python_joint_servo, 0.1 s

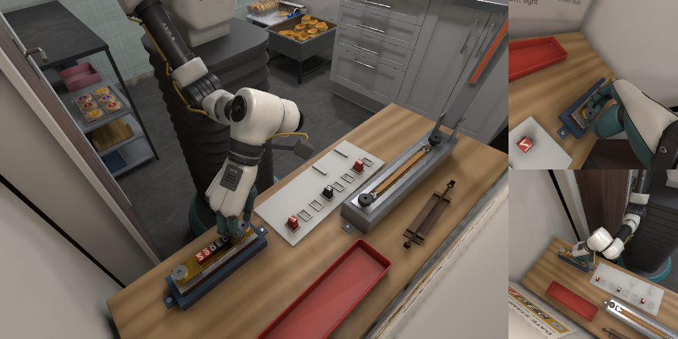R joints 28 -7 85 -41 -97 63, 518 -280 77, 0 1 -100, 33 -95 -1, 19, tips 14 29 124, 24 64 125, 6 61 125, -10 42 56, -22 42 51. Torso joints 396. Base. Camera 786 -418 551, -57 38 -73, 62 78 -8
arm.servo_j([0.480, -0.117, 1.477, -0.714, -1.688, 1.100])
arm.gripper.move(0.019)
arm.move_thumb(0.014, 0.029, 0.124)
arm.move_index(0.024, 0.064, 0.125)
arm.move_middle(0.006, 0.061, 0.125)
arm.move_ring(-0.010, 0.042, 0.056)
arm.move_little(-0.022, 0.042, 0.051)
torso.move(0.396)
base.move(0.000, 0.000, 0.000)

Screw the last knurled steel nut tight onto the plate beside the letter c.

arm.servo_j([0.591, -0.127, 1.276, -0.786, -1.849, 1.467])
arm.gripper.move(0.004)
arm.move_thumb(0.017, 0.042, 0.121)
arm.move_index(0.022, 0.057, 0.123)
arm.move_middle(0.007, 0.058, 0.124)
arm.move_ring(-0.011, 0.044, 0.055)
arm.move_little(-0.021, 0.042, 0.051)
